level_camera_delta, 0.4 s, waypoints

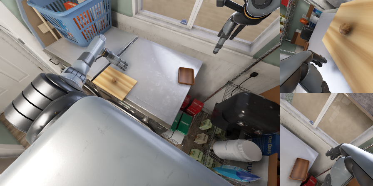R 324 271 383, 0 100 0, 55 0 84, 96, tips 17 -13 122, 29 106 123, 6 107 125, -18 107 121. L -181 637 609, 23 91 34, -84 0 55, 96, tips 17 13 122, 29 -106 123, 6 -107 125, -18 -107 121. Camera 670, -1 88 48, 100 1 0

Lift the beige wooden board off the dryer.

R500500500 L490514485500500500500
